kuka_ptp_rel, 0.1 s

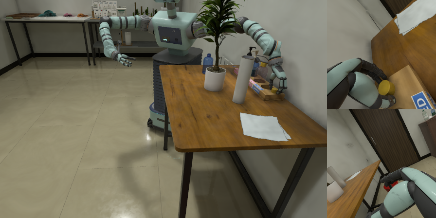R joints 105 63 -103 95 42 32 111, 607 -24 805, -33 92 -21, 94 34 0, 80, tips 13 -7 104, 18 84 106, 4 86 105. L joints 106 100 -120 48 131 -42 27, 525 775 779, 0 0 -100, -65 -76 0, 34, tips 13 -16 104, 20 -63 106, 5 -63 105. Torso joints 69. Base. Camera 1594 745 1180, -76 -42 -49, -49 87 2

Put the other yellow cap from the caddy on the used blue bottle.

L: GRIP(13.2)
L: SET_thumb({thumb_x 0.1, thumb_y -3.8, thumb_z 0.0})
L: SET_index({index_x 0.0, index_y 2.0, index_z 0.0})
L: SET_middle({middle_x 0.0, middle_y 2.9, middle_z 0.1})
